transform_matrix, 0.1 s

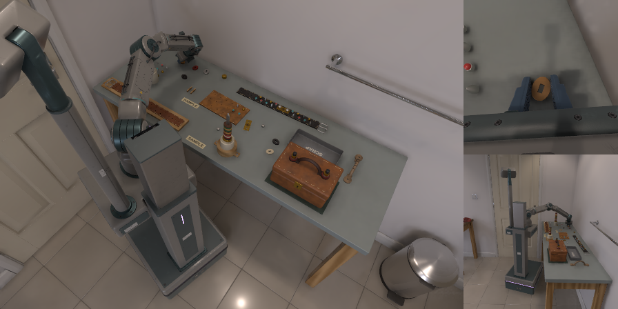R 580 -538 16, 60 2 -80, 4 -100 0, 28. Base. Camera -650 170 1118, 42 -38 -82, -64 -77 3
matrix: 0.799 0.042 0.600 0.580 0.037 -0.999 0.021 -0.538 0.600 0.005 -0.800 0.016; gripper: 0.028
base: 0.000 0.000 0.000

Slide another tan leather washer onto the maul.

matrix: 0.800 0.043 0.598 0.580 0.040 -0.999 0.017 -0.540 0.598 0.010 -0.801 0.012; gripper: 0.020
